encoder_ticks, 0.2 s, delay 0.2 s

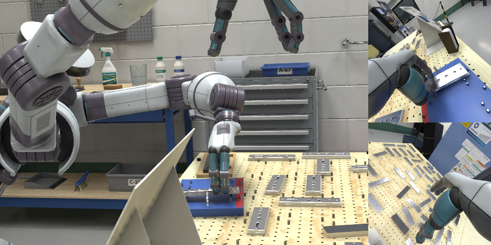R joints 32 116 32 52 112 -92 -22, 562 -810 443, 0 0 -100, 100 0 0, 119, tips 21 -14 152, 30 130 154, 6 130 155. L joints 132 -3 -86 84 111 -50 -22, 571 -425 60, -4 -15 -99, 25 96 -15, 32, tips 22 -33 152, 33 -86 154, 9 -86 154. Torso joints 272. Camera 264 -1883 521, 15 97 -19, 99 -16 -6
2411,3365,2416,2636,3325,996,1796,119,21,-14,152,30,130,154,6,130,155,3553,2016,1065,3009,3309,1476,1798,32,22,-33,152,33,-86,154,9,-86,154,272

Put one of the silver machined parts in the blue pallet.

2412,3364,2416,2637,3325,996,1797,119,21,-14,152,30,130,154,6,130,155,3553,2022,1054,3020,3310,1488,1800,18,24,-64,141,32,-70,150,8,-70,148,273
